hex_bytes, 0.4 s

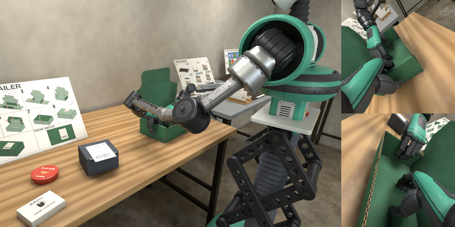R 42 509 1131, -2 100 -1, -85 -3 -53, 51, tips 16 13 125, 21 79 125, 4 79 125, -12 79 121, -28 82 110. L -55 491 990, 5 100 5, -61 7 -79, 12, tips 16 -48 122, 22 -75 125, 4 -76 125, -13 -76 121, -27 -75 109. Base. Camera 1308, 2 36 93, 100 -6 0

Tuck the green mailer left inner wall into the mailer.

8008008008008008006C380380F7FD8008008008008008008008008008008008007FA7FE8127EC8017FDFE78007DC7F68018217F77FE81F7FF7FF8187FD800815800800800800
